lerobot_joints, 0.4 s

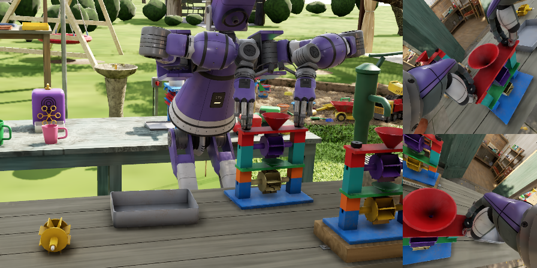R joints 136 32 -101 114 66 -93 107, 524 -88 252, 1 0 -100, 90 -43 0, 29, tips 15 25 124, 23 69 125, 6 68 125, -10 40 66. L joints 138 48 -104 117 73 -58 51, 523 92 251, 0 0 -100, -90 43 0, 27, tips 15 -26 124, 23 -69 125, 7 -67 125, -10 -40 66. Torso joints 382. Base. Camera 2098 -792 665, -91 32 -25, 32 95 4
{"right_j1.pos": 136.3, "right_j2.pos": 32.0, "right_j3.pos": -100.9, "right_j4.pos": 114.2, "right_j5.pos": 66.1, "right_j6.pos": -93.2, "right_j7.pos": 107.2, "right_grip.pos": 30, "right_thumb_x.pos": 15.4, "right_thumb_y.pos": 25.1, "right_thumb_z.pos": 124.1, "right_index_x.pos": 23.4, "right_index_y.pos": 69.1, "right_index_z.pos": 124.9, "right_middle_x.pos": 6.4, "right_middle_y.pos": 68.1, "right_middle_z.pos": 124.9, "right_ring_x.pos": -9.8, "right_ring_y.pos": 40.2, "right_ring_z.pos": 65.9, "left_j1.pos": 137.9, "left_j2.pos": 47.6, "left_j3.pos": -103.8, "left_j4.pos": 116.6, "left_j5.pos": 72.7, "left_j6.pos": -58.2, "left_j7.pos": 50.6, "left_grip.pos": 28, "left_thumb_x.pos": 15.1, "left_thumb_y.pos": -25.5, "left_thumb_z.pos": 124.2, "left_index_x.pos": 23.4, "left_index_y.pos": -68.7, "left_index_z.pos": 125.0, "left_middle_x.pos": 6.7, "left_middle_y.pos": -66.7, "left_middle_z.pos": 125.4, "left_ring_x.pos": -9.9, "left_ring_y.pos": -40.1, "left_ring_z.pos": 65.9, "t1.pos": 382.3, "forward.pos": 0.0, "left.pos": 0.0, "turn_left.pos": 0.0}

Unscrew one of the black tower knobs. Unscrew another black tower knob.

{"right_j1.pos": 136.3, "right_j2.pos": 25.3, "right_j3.pos": -101.4, "right_j4.pos": 107.2, "right_j5.pos": 72.4, "right_j6.pos": -103.0, "right_j7.pos": 123.8, "right_grip.pos": 19, "right_thumb_x.pos": 15.5, "right_thumb_y.pos": 30.4, "right_thumb_z.pos": 124.2, "right_index_x.pos": 23.3, "right_index_y.pos": 64.1, "right_index_z.pos": 124.9, "right_middle_x.pos": 6.4, "right_middle_y.pos": 64.4, "right_middle_z.pos": 125.0, "right_ring_x.pos": -9.8, "right_ring_y.pos": 40.2, "right_ring_z.pos": 66.2, "left_j1.pos": 135.2, "left_j2.pos": 49.9, "left_j3.pos": -101.3, "left_j4.pos": 111.1, "left_j5.pos": 88.4, "left_j6.pos": -51.0, "left_j7.pos": 18.2, "left_grip.pos": 22, "left_thumb_x.pos": 15.2, "left_thumb_y.pos": -30.4, "left_thumb_z.pos": 124.2, "left_index_x.pos": 23.5, "left_index_y.pos": -67.6, "left_index_z.pos": 125.2, "left_middle_x.pos": 6.0, "left_middle_y.pos": -64.5, "left_middle_z.pos": 125.1, "left_ring_x.pos": -9.9, "left_ring_y.pos": -40.1, "left_ring_z.pos": 66.0, "t1.pos": 382.0, "forward.pos": 0.0, "left.pos": 0.0, "turn_left.pos": 0.0}
